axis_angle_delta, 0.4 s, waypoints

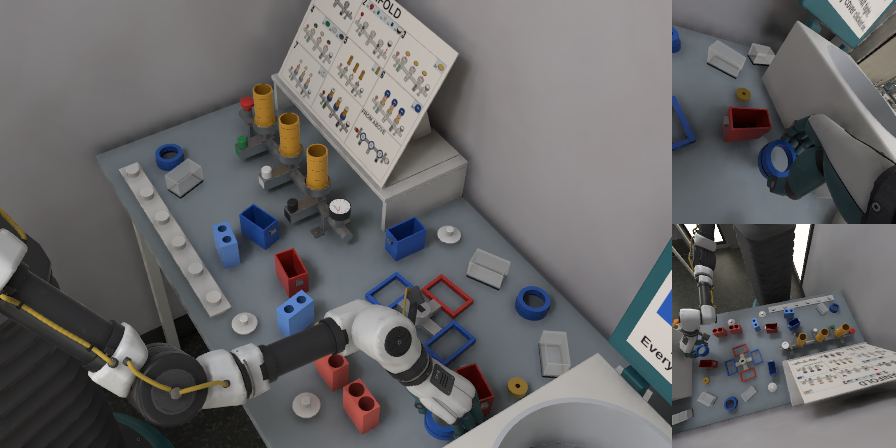R 421 -667 63, 0 0 -100, 34 -94 0, 53, tips 15 13 124, 21 81 125, 4 81 125, -12 75 122, -28 90 109. Base. Camera -158 -914 1186, 52 42 -74, 63 -77 0

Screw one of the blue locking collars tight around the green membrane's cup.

position: 1.7 3.9 7.5; rotation: 0.02 0.00 1.00 24.7; gripper: 3.9; thumb: 0.1 1.4 -0.2; index: 0.0 -0.9 -0.1; middle: 0.1 -0.4 -0.1; ring: 0.0 0.0 0.0; little: 0.0 0.0 0.0
base: 0.0 0.0 0.0
